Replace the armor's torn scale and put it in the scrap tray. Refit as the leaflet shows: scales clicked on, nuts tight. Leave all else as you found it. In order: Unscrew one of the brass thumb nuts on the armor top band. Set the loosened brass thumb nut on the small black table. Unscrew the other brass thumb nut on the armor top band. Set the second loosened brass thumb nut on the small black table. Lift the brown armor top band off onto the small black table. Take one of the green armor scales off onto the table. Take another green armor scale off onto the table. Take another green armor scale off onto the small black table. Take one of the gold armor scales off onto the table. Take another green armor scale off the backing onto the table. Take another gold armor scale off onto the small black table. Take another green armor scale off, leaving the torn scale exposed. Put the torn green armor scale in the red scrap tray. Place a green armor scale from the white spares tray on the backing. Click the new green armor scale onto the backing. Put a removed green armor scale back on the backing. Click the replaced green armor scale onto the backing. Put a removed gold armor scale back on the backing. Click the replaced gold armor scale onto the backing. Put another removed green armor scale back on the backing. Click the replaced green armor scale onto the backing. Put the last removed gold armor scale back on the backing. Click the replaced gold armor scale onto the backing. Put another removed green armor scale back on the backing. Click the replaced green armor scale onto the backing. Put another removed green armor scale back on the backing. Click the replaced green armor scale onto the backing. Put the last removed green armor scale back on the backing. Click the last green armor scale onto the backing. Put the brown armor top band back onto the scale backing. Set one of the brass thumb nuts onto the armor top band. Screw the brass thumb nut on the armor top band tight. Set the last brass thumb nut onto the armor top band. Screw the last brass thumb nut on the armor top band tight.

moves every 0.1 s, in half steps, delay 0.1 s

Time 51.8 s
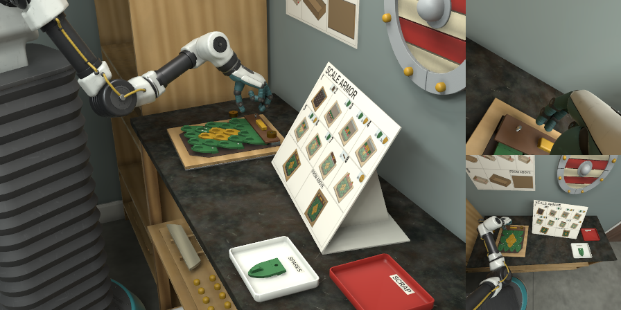C526 R504667670500600500599500511040t515519624i524574626m506574625r490540566l479539559e415638623

R519492452498576500500
R519492454498576500500
R519494454498576500500
R519492452500578500500
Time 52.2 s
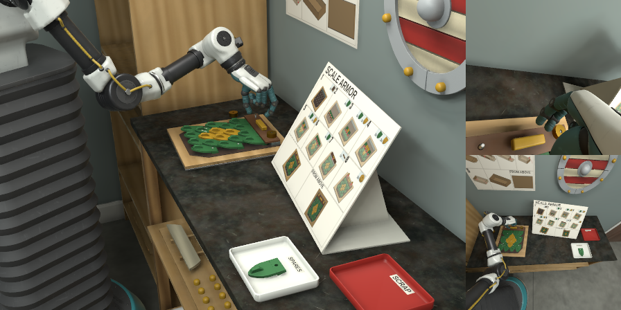C526 R509666659501600500588499452040t515519624i524574626m506574625r490540566l479539559e419635630

R519492452500576502500
R521492452500576502500
R519494452498576502500
R517498454498572500500
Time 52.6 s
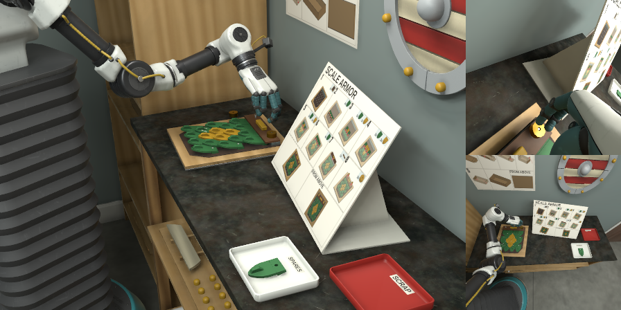C526 R513665651500600501556500417040t515519624i524574626m506574625r490540566l479539559e426630635

R513508462498560500500
R508510474500542500500
R502504488
hold
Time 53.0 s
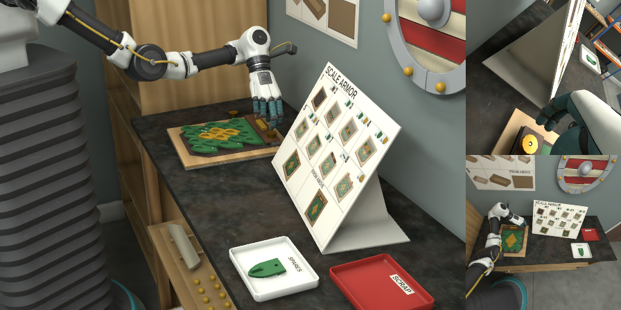C526 R517667644500600500522500402040t515519624i524574626m506574625r490540566l479539559e434620641

hold
hold
hold
R496496500
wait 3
